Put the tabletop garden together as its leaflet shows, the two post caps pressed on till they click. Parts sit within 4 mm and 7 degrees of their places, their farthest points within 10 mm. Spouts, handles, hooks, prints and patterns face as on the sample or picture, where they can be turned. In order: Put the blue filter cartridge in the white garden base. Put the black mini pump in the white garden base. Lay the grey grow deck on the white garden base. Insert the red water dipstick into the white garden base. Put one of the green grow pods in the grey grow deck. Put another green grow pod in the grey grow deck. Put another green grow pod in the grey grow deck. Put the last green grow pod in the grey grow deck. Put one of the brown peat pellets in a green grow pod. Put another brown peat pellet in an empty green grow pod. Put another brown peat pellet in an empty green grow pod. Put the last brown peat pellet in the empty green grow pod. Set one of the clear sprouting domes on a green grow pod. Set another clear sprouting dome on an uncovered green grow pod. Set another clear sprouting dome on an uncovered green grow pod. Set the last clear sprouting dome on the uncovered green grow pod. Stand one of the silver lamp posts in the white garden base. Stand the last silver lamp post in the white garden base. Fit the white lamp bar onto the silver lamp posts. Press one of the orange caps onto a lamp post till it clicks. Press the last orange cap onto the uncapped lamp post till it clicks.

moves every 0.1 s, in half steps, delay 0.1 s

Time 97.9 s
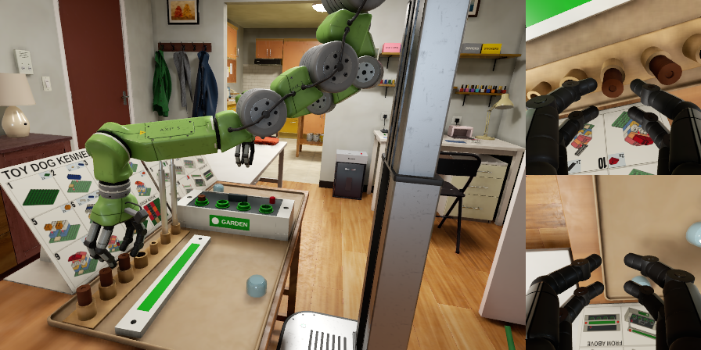C517 R485584561500600500474500403024t518480646i518520647m482520647r482480646e554515527 L421598401492600505449500414036t519526647i518474647m482475646r482526647e500517413

L502498501
L501498503
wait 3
Lt500494500i500506500m500505500r500495500
Lt500488500i500511500m500511500r500489500
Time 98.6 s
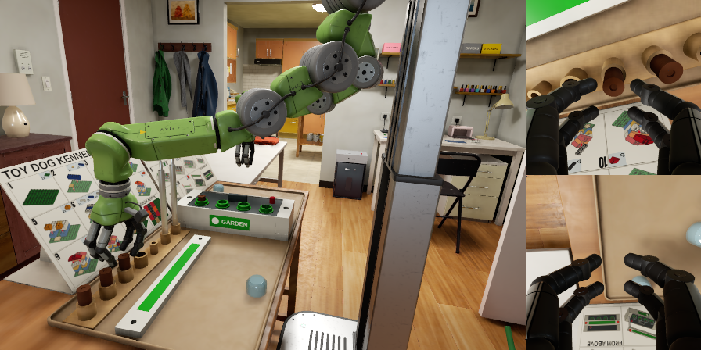C517 R485584561500600500474500403024t518480646i518520647m482520647r482480646e554515527 L420598401492600505449500414036t519526647i518474647m482475646r482526647e499517413

Lt500496499i500504499m500504499r500496499
Lt500493497i500510497m500510497r500490497
Lt500499500i500501500m500502500r500497500
Lt500501501i500499501m500502501
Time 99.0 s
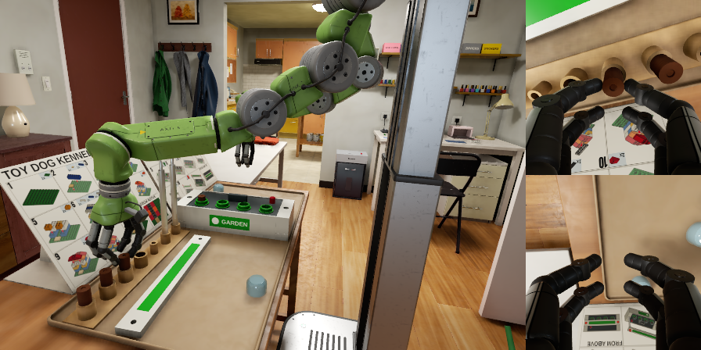C517 R485584561500600500474500403024t518480646i518520647m482520647r482480646e554515527 L420598401492600505449500414020t519518646i518482646m482485645r482516645e499517413

Lt500502501m500501502r500499502
Lt500498499i500504499m500501500r500499500
Lt500492497i500511496m500508497r500492497
Lt500489496i500515495m500512495r500488495
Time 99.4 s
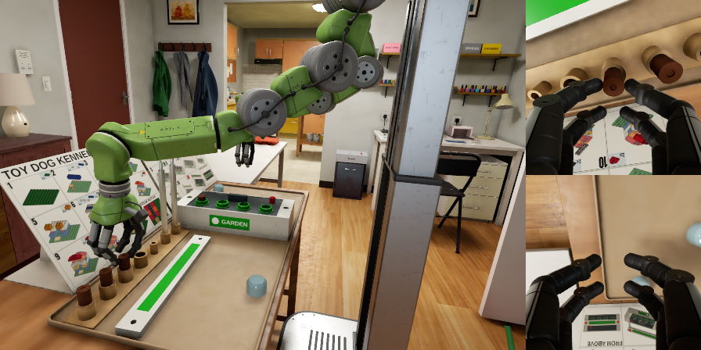C517 R485584561500600500474500403024t518480646i518520647m482520647r482480646e554515527 L420598401492600505449500414020t519518646i518482646m482486646r482514646e499517413

L503490499
L503478499
L502466501m500503499
L503458502
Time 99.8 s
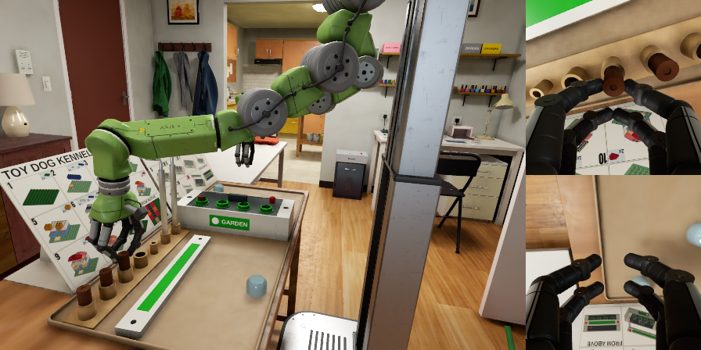C517 R485584561500600500474500403024t518480646i518520647m482520647r482480646e554515527 L420594401491600505449500414018t519517646i518483646m482494643r482507643e500517414

L509456505
L519462512
L527468521500498500500
L538476530500494500500
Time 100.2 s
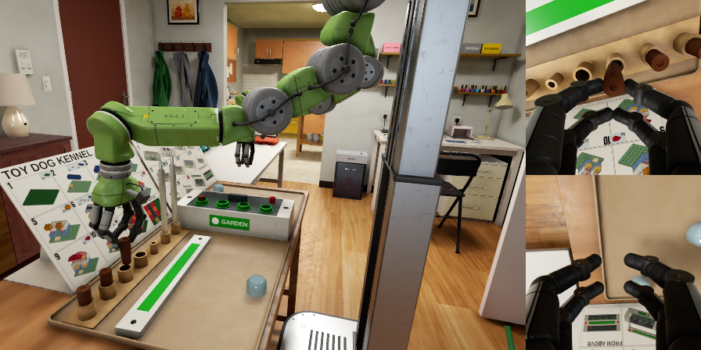C517 R485584561500600500474500403024t518480646i518520647m482520647r482480646e554515527 L423586403491599505450499414018t519517646i518483646m482494643r482507643e505517415

L552480541501488498500
L567480555501478498500
L575480565500470500500
L579482570500468500500
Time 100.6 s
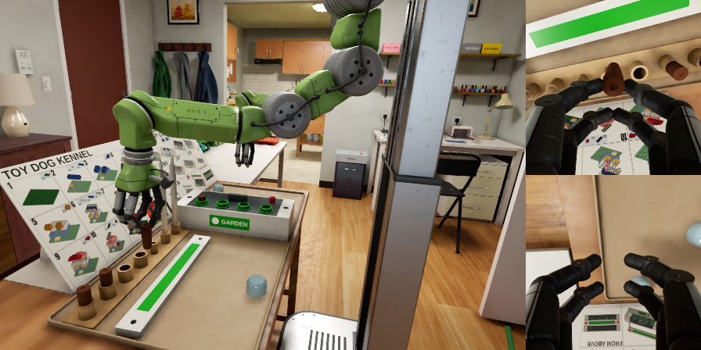C517 R485584561500600500474500403024t518480646i518520647m482520647r482480646e554515527 L437581415490599503464499407018t519517646i518483646m482494643r482507643e520520421

L576484575501468498500
L570484581501466498500
L564484584501466498500
L558484590503466499500e542496507
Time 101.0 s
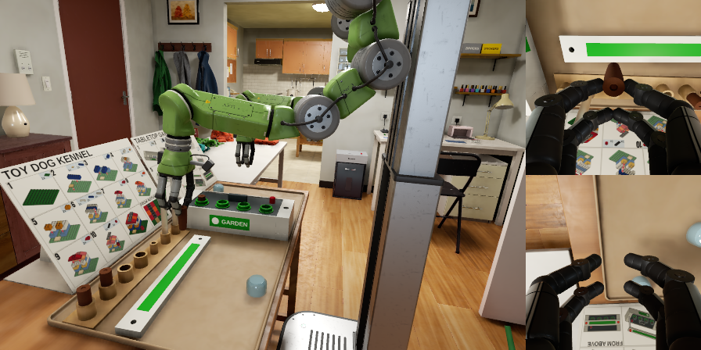C517 R485584561500600500474500403024t518480646i518520647m482520647r482480646e554515527 L450577430490599500485499401018t519517646i518483646m482494643r482507643e535519424

L550484594503466499500e527496505
L542484596503468499500
L535484599503468499500
L535488599501468498500
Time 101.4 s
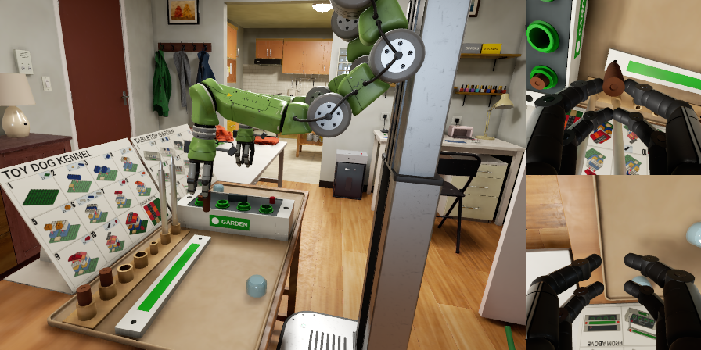C517 R485584561500600500474500403024t518480646i518520647m482520647r482480646e554515527 L461573453490599498513500401018t519517646i518483646m482494643r482507643e539517426

L530494592501474498500
L524500576503486499500
L517508553503494499500
L510512530
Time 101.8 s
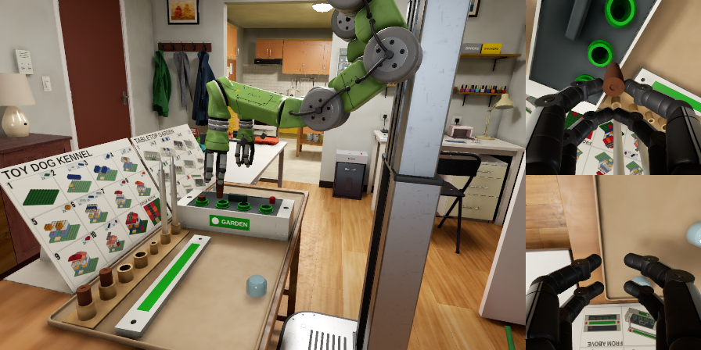C517 R485584562500600500474500403024t518480646i518520647m482520647r482480646e554515527 L466573470490599497526500403018t519517646i518483646m482494643r482507643e537516429

L506512513
hold
hold
hold
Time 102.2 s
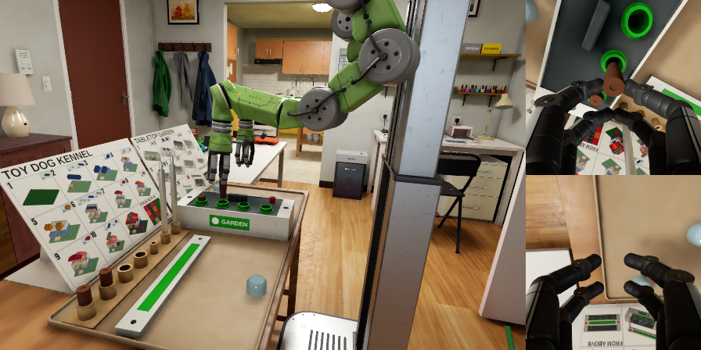C517 R485584561500600500474500403024t518480646i518520647m482520647r482480646e554515527 L467575472490600498526500403018t519517646i518483646m482494643r482507643e536516429

hold
hold
L501500498
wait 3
L499510497
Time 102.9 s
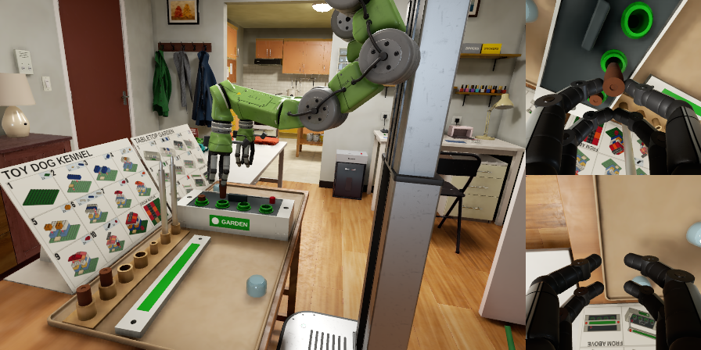C517 R485584561500600500474500403024t518480646i518520647m482520647r482480646e554515527 L467575472490600498526500403018t519517646i518483646m482494643r482507643e536516429

L500522496
L501532498
L503538499
L501540498
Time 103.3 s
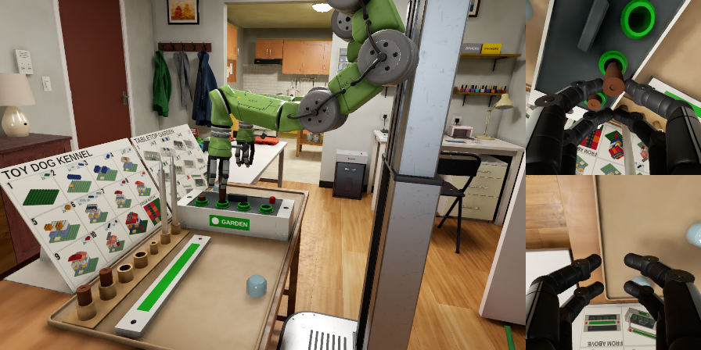C517 R485584561500600500474500403024t518480646i518520647m482520647r482480646e554515527 L467581471491600498526500403018t519517646i518483646m482494643r482507643e536518429

L501538498
L504530498
L503518499
hold
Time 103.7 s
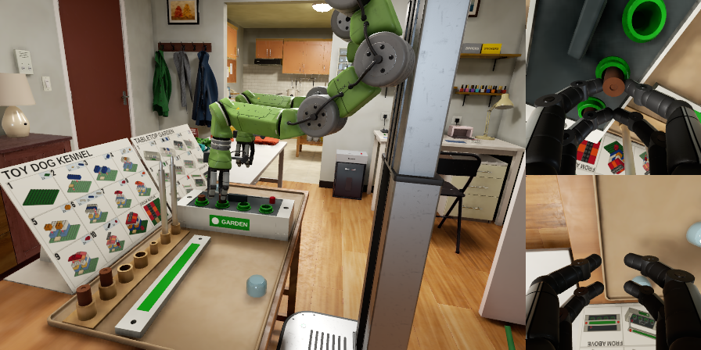C517 R485584561500600500474500403024t518480646i518520647m482520647r482480646e554515527 L467589471491600498526500403018t519517646i518483646m482494643r482507643e536520429

L501502498
hold
hold
L503496499t500493498i500510497m500502499r500498499
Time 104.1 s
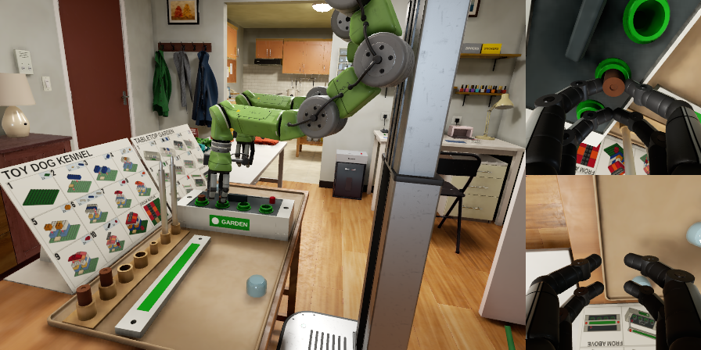C517 R485584561500600500474500403024t518480646i518520647m482520647r482480646e554515527 L467589471490600498526500403018t519517646i518483646m482494643r482507643e536520429

Lt500498499i500503499m500501500r500499500
Lt500501500i500499500m500499500r500501500
L501498498t500501500i500499500
Lt500502500i500498500m500498500r500502500
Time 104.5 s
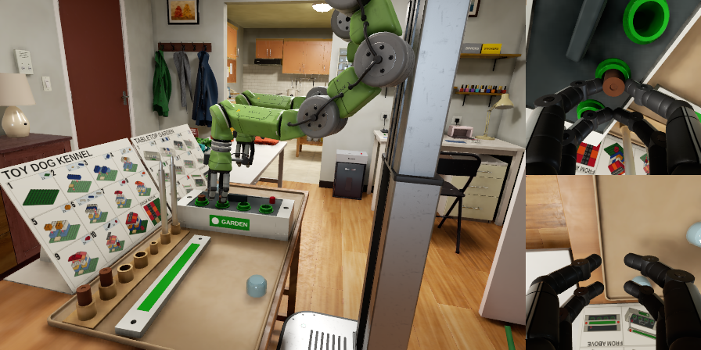C517 R485584561500600500474500403024t518480646i518520647m482520647r482480646e554515527 L467589471490600498526500403021t519518646i518482646m482493643r482508643e536520429

Lt500502500i500498500m500497500r500503500
L501496498
L501482498t500506500i500494500m500488502r500512502
L500468493t500505500i500495500m500487502r500513502
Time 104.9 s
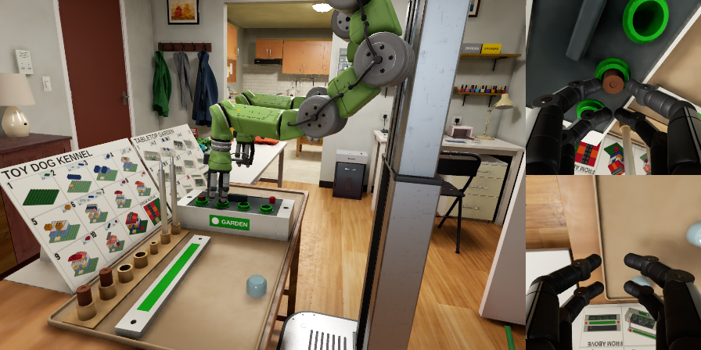C517 R485584561500600500474500403024t518480646i518520647m482520647r482480646e554515527 L467588471490600498526500403025t519521646i518479647m482490643r482510643e536520429

L493464470m500487502r500512502
L486468442i500498500m500492502r500508502
L479478416498500503500m500495501
L475492403499500506500m500497501r500503501
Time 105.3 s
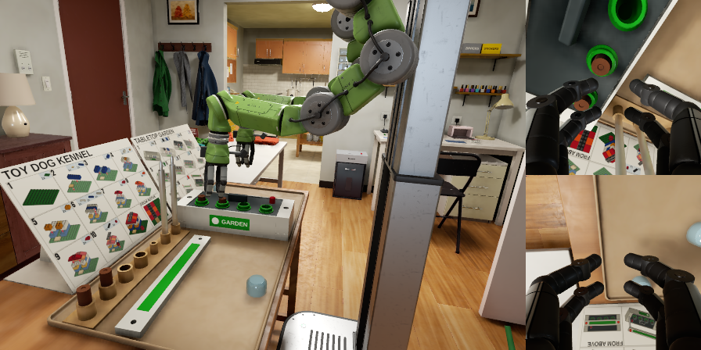C517 R485584562500600500474500403024t518480646i518520647m482520647r482480646e554515527 L463581460489599498526500403034t519525646i518475647m482476646r482524646e539518426

L475502395498500508500
L473508392496500510500
L469508394496500510500
L468510396495500509500
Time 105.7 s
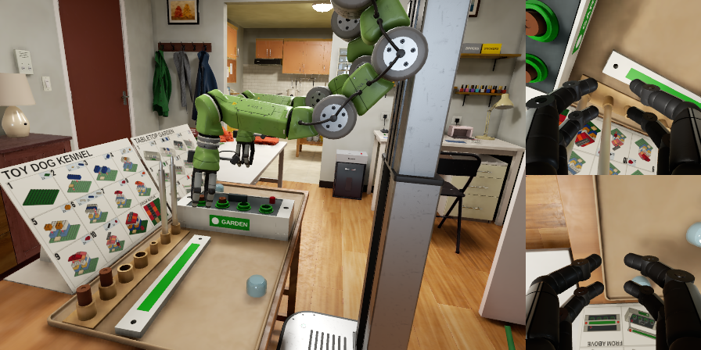C517 R485584561500600500474500403024t518480646i518520647m482520647r482480646e554515527 L458582439484599497526501403035t519525646i518475647m482475646r482525647e543520424

L462508397494500510500
L458510397495500511500
L451510400496500510500
L449508403496500510500
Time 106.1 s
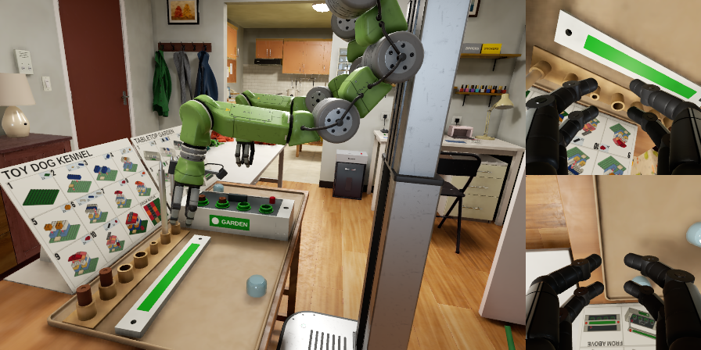C517 R485584561500600500474500403024t518480646i518520647m482520647r482480646e554515527 L449584417478597495525501403035t519525646i518475647m482475646r482525647e539522423

L444508404495500511500
L439508408495500511500
L435508411495500511500
L433508414496500510500
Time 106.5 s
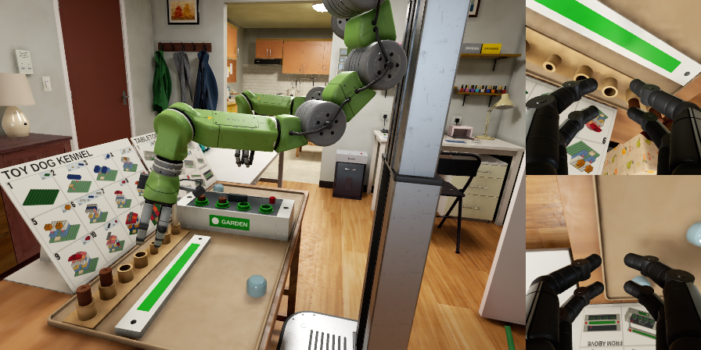C517 R485584561500600500474500403024t518480646i518520647m482520647r482480646e554515527 L436586396471595493525501403035t519525646i518475647m482475646r482525647e527523418

L430508415496500510500
L433508419495500511500
L441506428496500510500
L451504439498500508500
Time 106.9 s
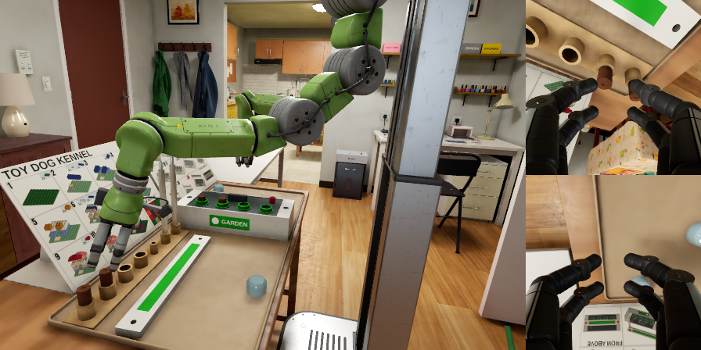C517 R485584561500600500474500403024t518480646i518520647m482520647r482480646e554515527 L420588376464593491525500403035t519525646i518475647m482475646r482525647e513520410

L463500456
L478500475
L490498489
hold
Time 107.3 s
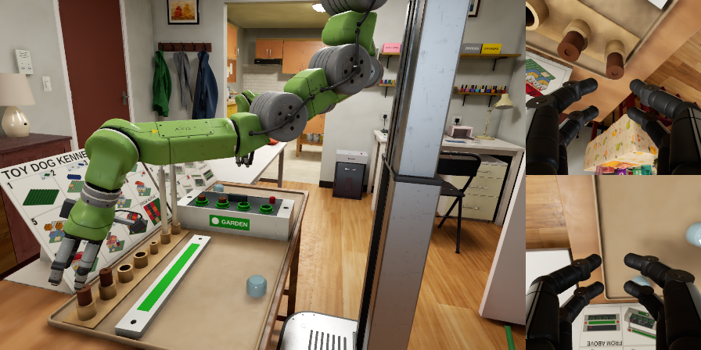C517 R485584561500600500474500403024t518480646i518520647m482520647r482480646e554515527 L414589369463592491525500403035t519525646i518475647m482475646r482525647e507518406

hold
hold
hold
hold
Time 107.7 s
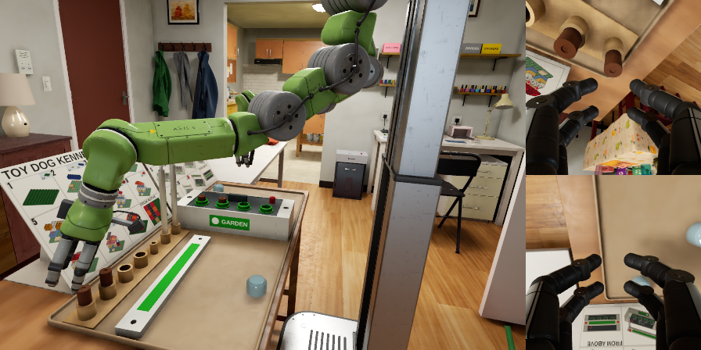C517 R485584561500600500474500403024t518480646i518520647m482520647r482480646e554515527 L414589369462592490525500403035t519525646i518475647m482475646r482525647e507518406

L501498503
hold
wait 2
L503514502500498500500
L503532502
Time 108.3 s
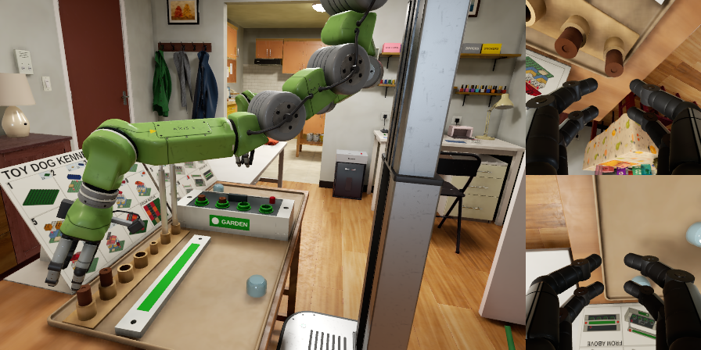C517 R485584561500600500474500403024t518480646i518520647m482520647r482480646e554515527 L414590369463592490525500403035t519525646i518475647m482475646r482525647e507518406

L504534500
L504528500499500502500
L502514501
L502502501
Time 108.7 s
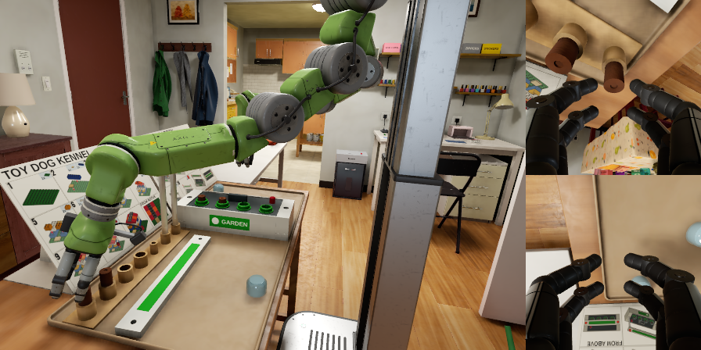C517 R485584561500600500474500403024t518480646i518520647m482520647r482480646e554515527 L414596369462592490526500403035t519525646i518475647m482475646r482525647e507519406

hold
hold
Lt500498500i500503500m500502500r500497500
Lt500492500i500508500m500508500r500492500
Lt500496500i500503500m500503500r500497500
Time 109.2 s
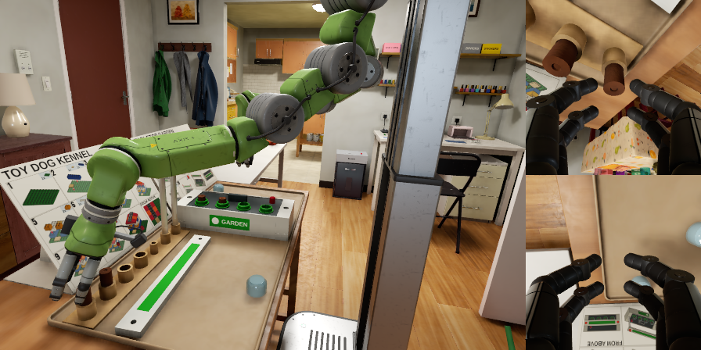C517 R485584561500600500474500403024t518480646i518520647m482520647r482480646e554515527 L414596369462592490526500403030t519523646i518477647m482476647r482523647e507519406

Lt500496499i500507498m500507498r500493498
Lt500499500i500502500m500502500r500498500
Lt500496500i500504500m500504500r500496500
Li500503501r500497501
Lt500499500i500501500m500504500r500496500
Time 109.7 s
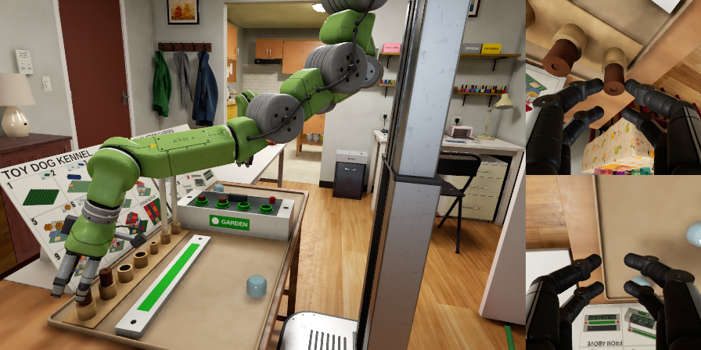C517 R485584561500600500474500403024t518480646i518520647m482520647r482480646e554515527 L414596369462592490526500403020t519518646i518482647m482482646r482517646e507519406

Lt500499499i500503499m500502499r500498499
Lt500495498i500508497m500506498r500494498
Lt500491497i500513495m500510496r500490496
Lt500491497i500513495m500510496r500490496
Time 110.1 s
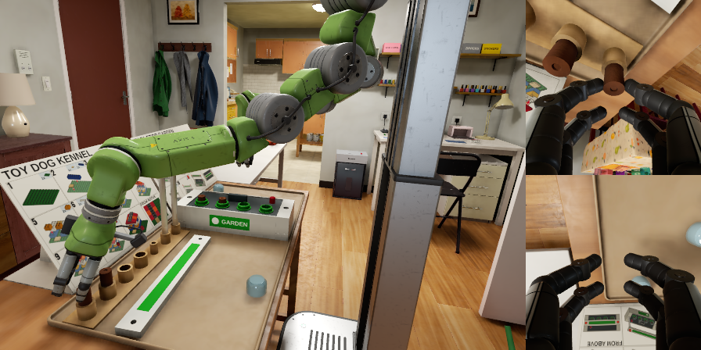C517 R485584561500600500474500403024t518480646i518520647m482520647r482480646e554515527 L414596369462592490526500403019t519517646i518483646m482488644r482511645e507519406

L502496501t500490497i500513495
L502482501m500504499
L502468501
L502456501
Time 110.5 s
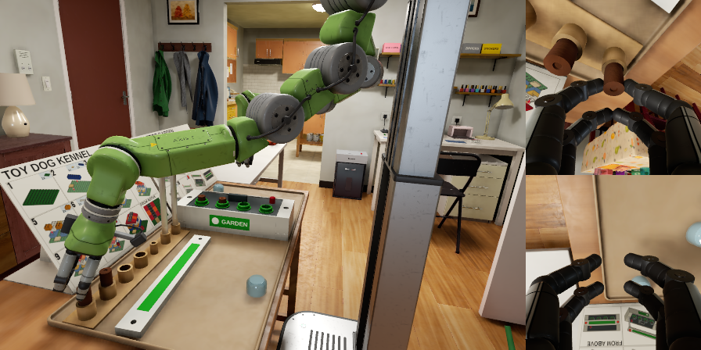C517 R485584561500600500474500403024t518480646i518520647m482520647r482480646e554515527 L414594369462592490526500403018t519517646i518483646m482493643r482507643e507519406

L503450502
L505448503500498500500
L509452508
L513456517500496500500
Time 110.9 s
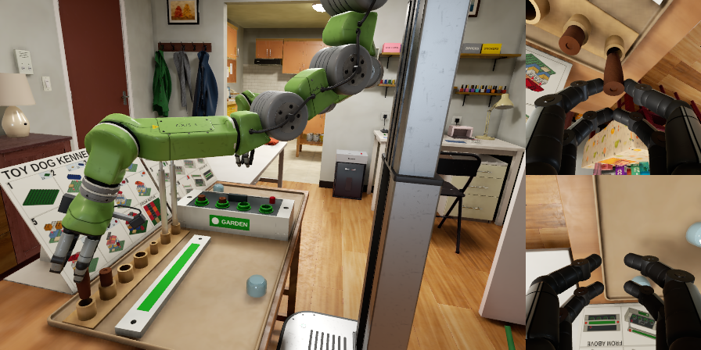C517 R485584561500600500474500403024t518480646i518520647m482520647r482480646e554515527 L415583370462592489527500404018t519517646i518483646m482493643r482507643e509518407

L521462527500494500500
L533466542500492500500e534512525
L543470557500490500500e544516532
L554478573501490498500
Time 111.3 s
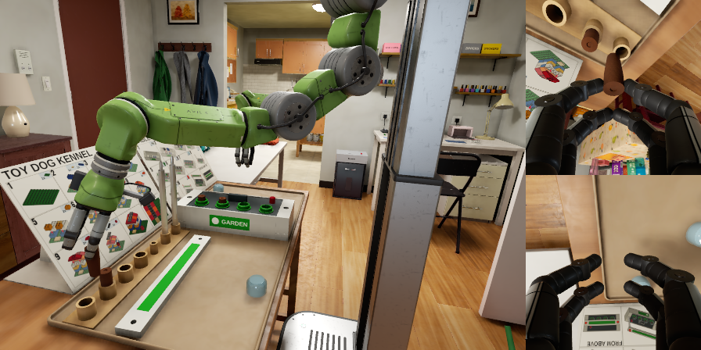C517 R485584561500600500474500403024t518480646i518520647m482520647r482480646e554515527 L421575379463592487532500405018t519517646i518483646m482493643r482507643e518520413

L564486584501488498500
L568492589500486500500
L568494591500488500500
L569496590501488498500
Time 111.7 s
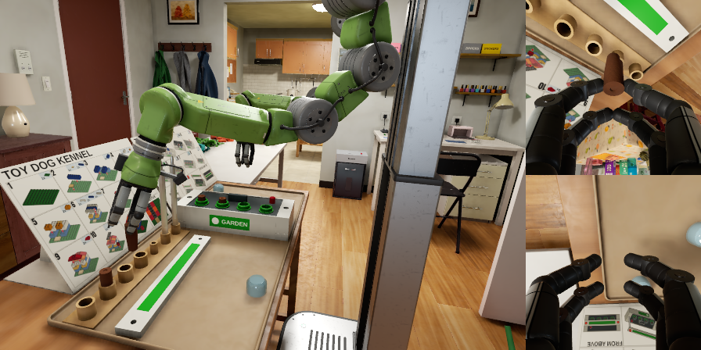C517 R485584561500600500474500403024t518480646i518520647m482520647r482480646e554515527 L433572395464592484540499408018t519517646i518483646m482493643r482507643e534522421

L568498589501486498500
L567498590502486501500
L567496590502488501500e555500499
L568496589501488498500e545500492
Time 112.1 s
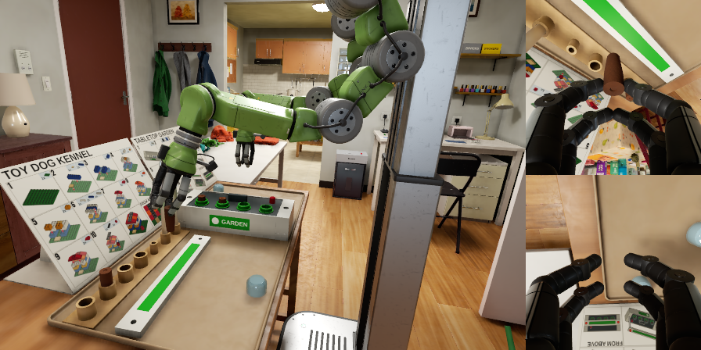C517 R485584561500600500474500403024t518480646i518520647m482520647r482480646e554515527 L450571418465592480550500414018t519517646i518483646m482493643r482507643e548521423

L569498590501488498500e534496486
L568498589501488498500
L568498589501486498500
L568498589503486499500
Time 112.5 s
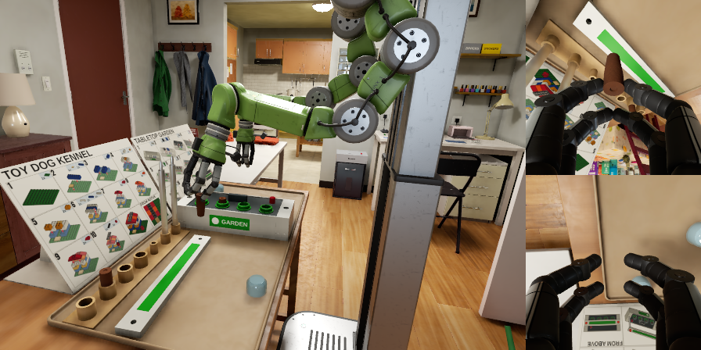C517 R485584561500600500474500403024t518480646i518520647m482520647r482480646e554515527 L462570435468592477557499418018t519517646i518483646m482493643r482507643e554519419

L568498591503488499500
L568500591501488498500
L564502587501488498500
L559506576501488498500
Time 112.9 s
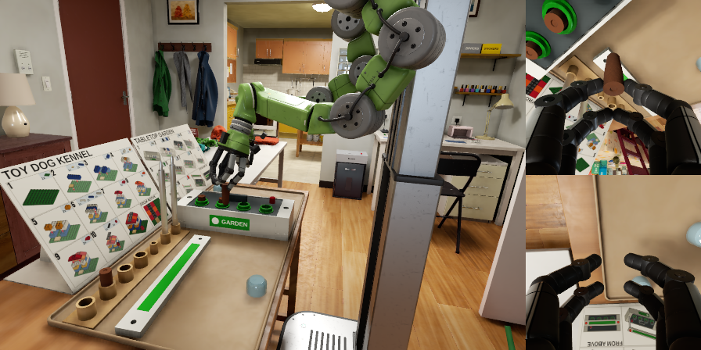C517 R485584561500600500474500403024t518480646i518520647m482520647r482480646e554515527 L478570456470592474566500425018t519517646i518483646m482493643r482507643e551517418

L548512563501490498500
L531516541501494498500
L518518520503496499500
L509512508
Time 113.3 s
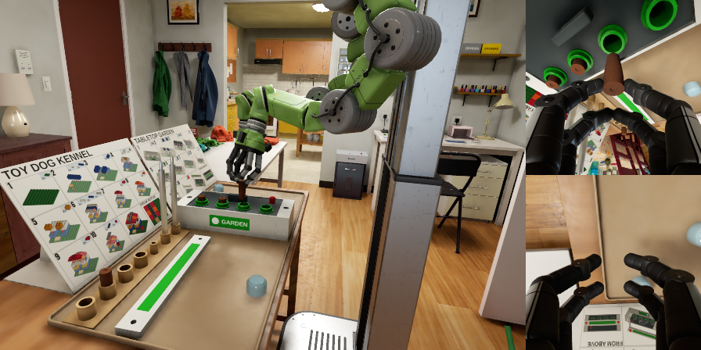C517 R485584562500600500474500403024t518480646i518520647m482520647r482480646e554515527 L485573466472592472570500429018t519517646i518483646m482493643r482507643e547516420

hold
L503500499501500498500
hold
hold
